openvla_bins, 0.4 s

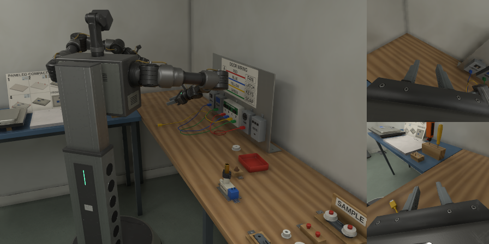R -86 -132 2142, -80 26 54, 33 -56 76, 42. L -217 -377 2253, 66 22 72, 68 25 -69, 42. Base. Camera 1568, -2 -94 -35

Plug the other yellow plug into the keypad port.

125 163 103 106 87 95 97 128 128 128 128 128 128 97 128 128 128
